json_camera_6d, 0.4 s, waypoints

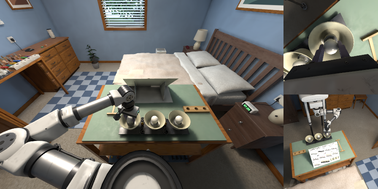R -73 155 596, 0 71 70, -94 -25 25, 44. Base. Head 0 45. Camera 660, 0 -71 -71
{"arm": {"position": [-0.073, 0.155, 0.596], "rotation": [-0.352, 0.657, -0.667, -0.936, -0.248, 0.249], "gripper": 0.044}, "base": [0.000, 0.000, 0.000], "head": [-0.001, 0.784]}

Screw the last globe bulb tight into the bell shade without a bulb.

{"arm": {"position": [-0.073, 0.155, 0.596], "rotation": [-0.625, 0.551, -0.553, -0.781, -0.438, 0.446], "gripper": 0.038}, "base": [0.000, 0.000, 0.000], "head": [-0.002, 0.784]}
